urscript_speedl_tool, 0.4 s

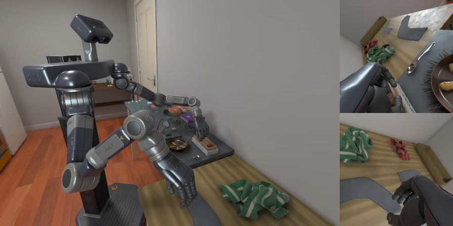R 29 389 334, -1 100 -1, 91 1 -42, 28, tips 15 26 124, 21 68 125, 4 69 125, -12 69 121, -28 71 110. L 179 495 794, 11 99 -11, -15 13 98, 9, tips 17 -30 107, 18 -64 108, 6 -44 74, -10 -41 65, -22 -40 58. Base. Camera 559, 0 37 93, 100 -1 0

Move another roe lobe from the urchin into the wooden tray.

speedl(in_tool([0.000, 0.000, 0.000, 0.00, 0.00, 0.00]), a=5) # right
rq_move(180) # right
set_thumb([0.000, 0.000, 0.000]) # right
set_index([0.000, 0.000, 0.000]) # right
set_middle([0.000, 0.000, 0.000]) # right
set_ring([0.000, 0.000, 0.000]) # right
set_little([0.000, 0.000, 0.000]) # right
speedl(in_tool([0.191, 0.036, 0.013, -0.09, -0.18, 0.85]), a=5) # left
rq_move(232) # left
set_thumb([0.001, -0.002, -0.003]) # left
set_index([0.000, 0.000, 0.000]) # left
set_middle([0.000, 0.000, 0.000]) # left
set_ring([0.000, 0.002, 0.003]) # left
set_little([0.002, 0.003, 0.002]) # left
set_base([0.000, 0.000, 0.000])
